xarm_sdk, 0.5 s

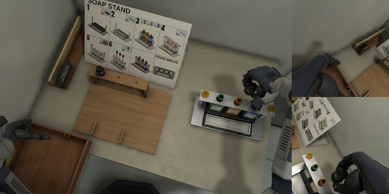R 540 -391 260, 0 0 -100, 93 38 0, 26, tips 15 26 124, 24 67 125, 6 67 125, -10 42 56, -22 42 51. L 340 302 197, 36 -56 -75, -44 -81 39, 96, tips 15 12 123, 21 -106 124, 4 -106 125, -13 -107 122, -28 -104 102. Base. Camera 173 -94 1072, 35 5 -94, 11 -99 -1
right.set_servo_cartesian([540.2, -391.3, 260.4, 179.9, 0.0, 112.3])
right.set_gripper_position(228)
right.move_thumb(14.9, 26.3, 124.0)
right.move_index(24.1, 67.2, 125.2)
right.move_middle(6.4, 66.7, 125.2)
right.move_ring(-10.3, 42.1, 55.9)
right.move_little(-21.8, 41.6, 50.7)
left.set_servo_cartesian([340.0, 302.2, 197.4, 152.5, -32.6, -13.0])
left.set_gripper_position(850)
left.move_thumb(15.1, 12.0, 123.1)
left.move_index(21.1, -105.7, 124.2)
left.move_middle(4.0, -106.2, 125.3)
left.move_ring(-12.5, -106.9, 121.5)
left.move_little(-28.1, -104.4, 102.2)
base.move(0.0, 0.0, 0.0)

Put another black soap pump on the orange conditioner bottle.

right.set_servo_cartesian([540.1, -391.6, 254.7, 180.1, 0.3, 112.6])
right.set_gripper_position(96)
right.move_thumb(15.9, 40.1, 120.3)
right.move_index(23.0, 59.6, 123.5)
right.move_middle(6.1, 60.8, 123.0)
right.move_ring(-10.5, 42.3, 55.6)
right.move_little(-21.4, 41.6, 50.6)
left.set_servo_cartesian([340.0, 302.6, 197.4, 152.4, -32.6, -12.9])
